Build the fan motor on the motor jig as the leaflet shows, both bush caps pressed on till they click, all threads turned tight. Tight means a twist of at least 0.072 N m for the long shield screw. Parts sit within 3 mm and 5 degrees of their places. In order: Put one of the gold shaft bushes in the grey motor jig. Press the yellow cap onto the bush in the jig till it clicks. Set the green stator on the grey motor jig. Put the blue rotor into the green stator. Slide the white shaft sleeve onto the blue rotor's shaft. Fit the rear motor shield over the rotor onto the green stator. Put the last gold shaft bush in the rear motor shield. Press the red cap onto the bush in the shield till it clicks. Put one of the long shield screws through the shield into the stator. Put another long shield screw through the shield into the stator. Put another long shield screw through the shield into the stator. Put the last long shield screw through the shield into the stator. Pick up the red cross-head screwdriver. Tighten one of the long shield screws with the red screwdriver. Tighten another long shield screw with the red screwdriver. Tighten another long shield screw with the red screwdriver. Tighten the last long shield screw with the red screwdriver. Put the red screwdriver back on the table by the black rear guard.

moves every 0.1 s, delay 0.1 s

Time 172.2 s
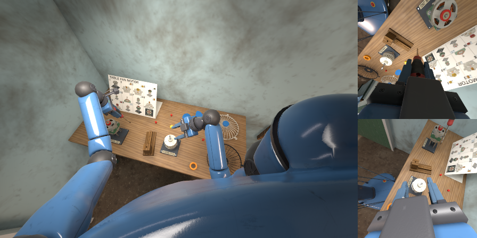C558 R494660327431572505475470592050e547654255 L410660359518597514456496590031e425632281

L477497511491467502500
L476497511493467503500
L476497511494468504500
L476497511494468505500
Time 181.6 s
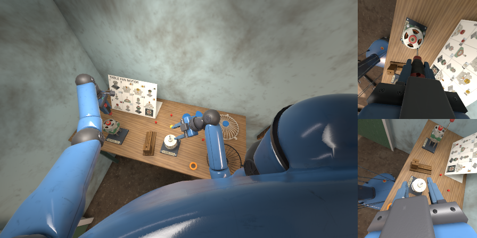C558 R494660327431572505475470592050e547654255 L388667371500600500516500599031e417612296

L500503500500559500500
L500503500500559500500
L500503500500559500500
L500503500500559500500
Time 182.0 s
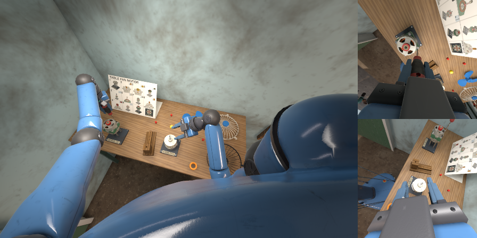C558 R494660327431572505475470592050e547654255 L388667371500600500587500549031e417612297

L500503500500559500500
L500503500500559500500
L500503500501559500500
L501503500501559500500
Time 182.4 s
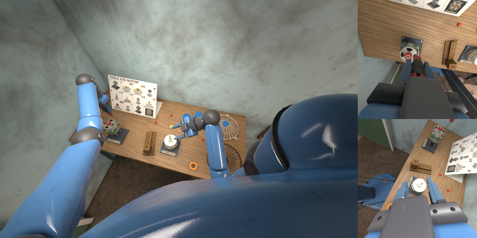C558 R494660327431572505475470592050e547654255 L388667371500600500593500462031e417612297

L501503500500559500500
L500503500500559500500
L500503500500559499500
L500503500500559499500
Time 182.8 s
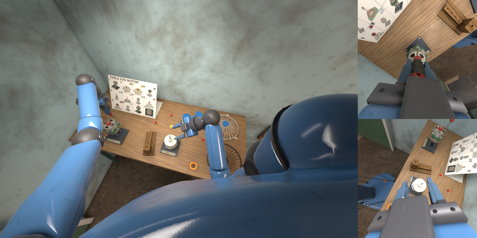C558 R494660327431572505475470592050e547654255 L388667371500600500529500404031e417613296

L501503500500559500500
L501503500500559500500
L500503500500555499500
L500503500500535499500
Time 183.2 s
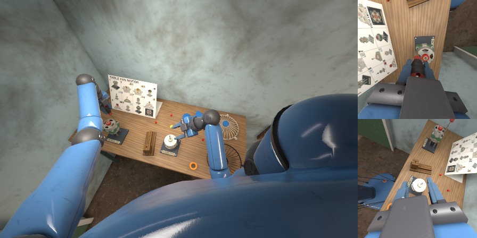C558 R494660327431572505475470592050e547654255 L388667371500600500444500417031e417612296

hold
hold
hold
L501499499500498500500
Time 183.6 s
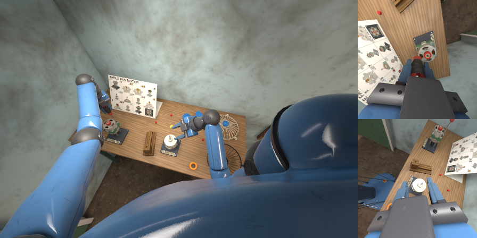C558 R494660327431572505475470592050e547654255 L388667371500600500428500430031e417612297

L501496499500493500500
L500496500500473499500
L500498500500452499500
L501499499500444500500
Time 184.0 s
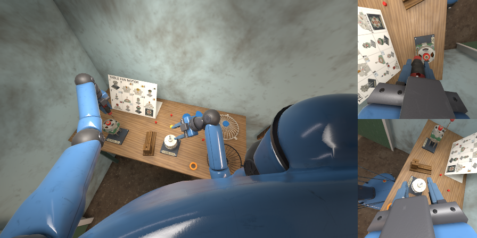C558 R494660327431572505475470592050e547654254 L388666370501600500453500412031e417613296

L500498500500443500500
L500499500499443500500
L500500500499442500500
L500500500500442500500
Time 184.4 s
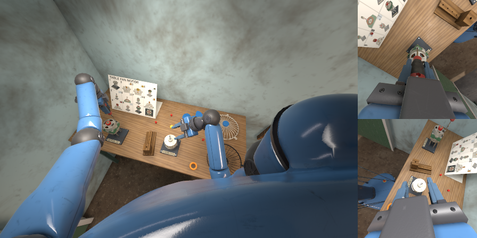C558 R494660327431572505475470592050e547654255 L388666370501600500538499407031e417612296

L500499500500442500500
L500499500500442500500
L501499500500443500500
L501499499500443500500
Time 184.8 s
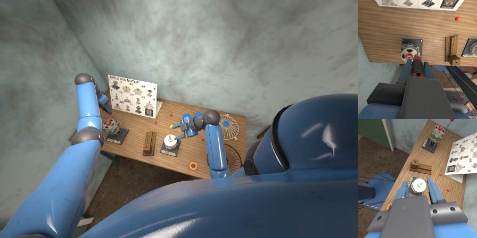C558 R494660327431572505475470592050e547654255 L388666371500600500596500471031e417612296

L500499500499442500500
L500500500499442500500
L500499500500443500500
L500499500500443500500
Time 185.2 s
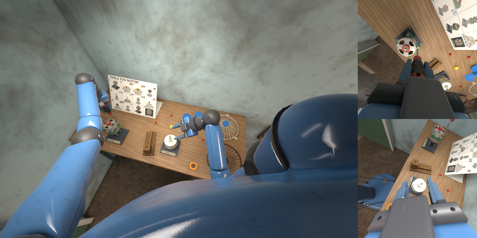C558 R494660327431572505475470592050e547654255 L389666370500600499583500556031e417612296

L500499500500442500500
L500499499500442500500
L500500499500442500500
L500500500500442500500
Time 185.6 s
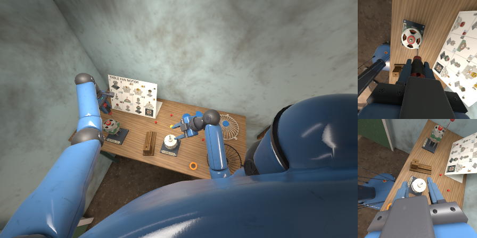C558 R494660327431572505475470592050e547654255 L388666370501600500509500600031e417612296

L500499500500443500500
L500499500500443500500
L500500499500446500500
L500503499500467500500
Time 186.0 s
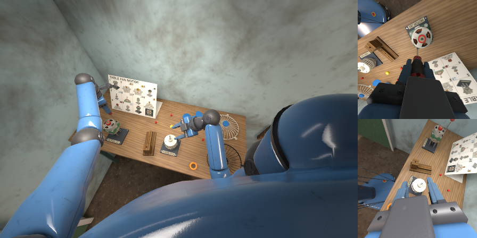C558 R494660327431572505475470592050e547654254 L388666370501600500429501570031e417612296

L500505500500493500500
L500504500500523500500
L500504500500547500500
L500503500500557500500
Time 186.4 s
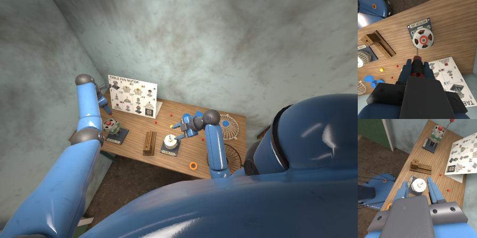C558 R494660328431572505475470592050e547654255 L388667371500600500434500575031e417612297

L500503500500559500500
L500503500500559500500
L500503500500559500500
L500503500501559500500
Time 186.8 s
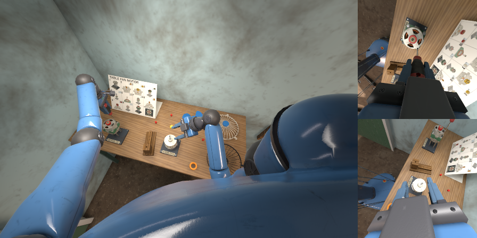C558 R494660327431572505475470592050e547654255 L388667371500600500516500599031e417612297

L500503500501559500500
L500503501500559500500
L500503501500560500500
L501503500500560500500
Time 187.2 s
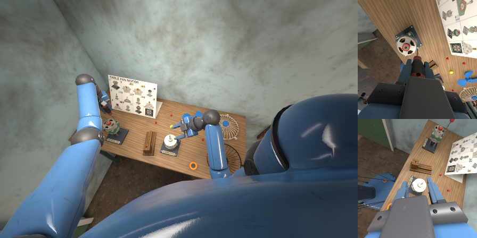C558 R494660327431572505475470592050e547654255 L388667371500600500587500549031e417612297

L501503500501559500500
L500503500501559500500
L500503500500559499500
L500503500500559500500
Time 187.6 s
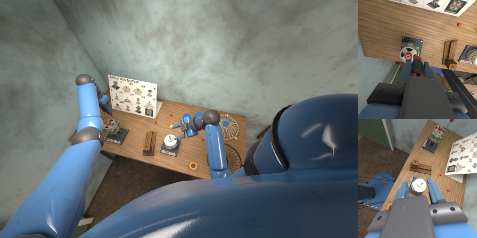C558 R494660327431572505475470592050e547654255 L388667371500600500596500473031e417612296

L501503500500559500500
L501503500500559500500
L501503500500559499500
L500503500500560499500
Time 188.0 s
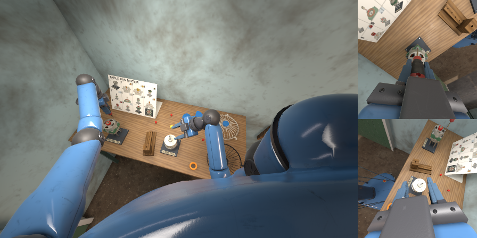C558 R494660327431572505475470592050e547654255 L388667371500600500529500404031e417612296

L500503500501560499500
L501503500501559499500
L501503500500555500500
L501503500500535500500
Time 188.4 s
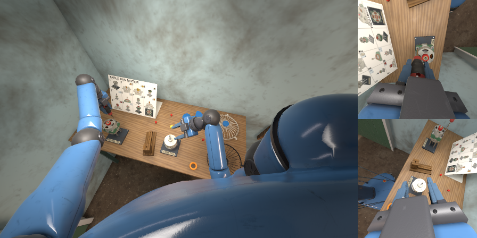C558 R494660327431572505475470592050e547654255 L388667371500600500444500417031e417612296

hold
hold
L500503500500501499500
hold
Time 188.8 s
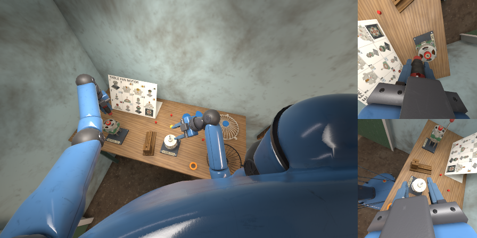C558 R494660327431572505475470592050e547654255 L388667371500600500429500430031e417613296

hold
L501500500500498500500
L501497500500492500500
L501496500500473499500
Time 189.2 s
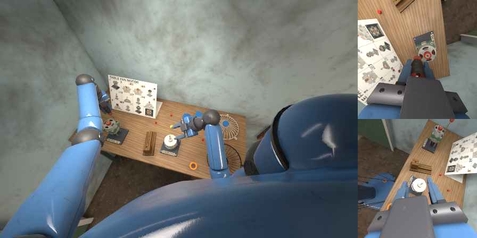C558 R494660327431572505475470592050e547654255 L388667370500600500431500428031e417613296

L501497500500453499500
L500498499500444500500
L500499499500442500500
L500500500500442500500
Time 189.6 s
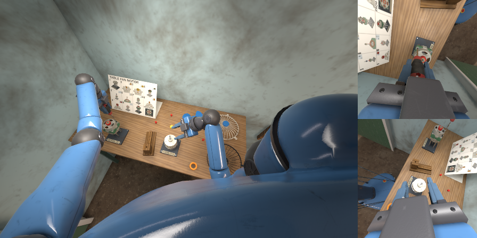C558 R494660327431572505475470592050e547654255 L389666370501600500483500401031e417613296

L500500500499443500500
L500499500499443500500
L500499500500442500500
L501499500500442500500
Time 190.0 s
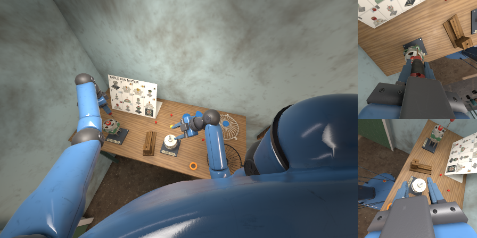C558 R494660327431572505475470592050e547654254 L388666370500600500574500433031e417612296

L501499500500442500500
L500499500500443500500
L500500500500442500500
L500500500500442500500
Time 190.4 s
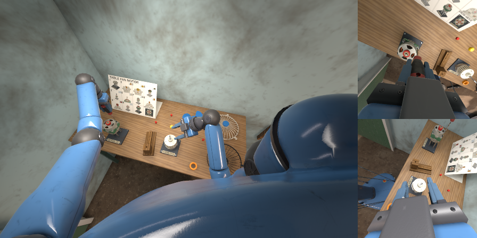C558 R494660327431572505475470592050e547654255 L389666371500600500599500515031e417613296

L500499500500442500500
L500499499500442500500
L500499499500443499500
L500500499500443499500
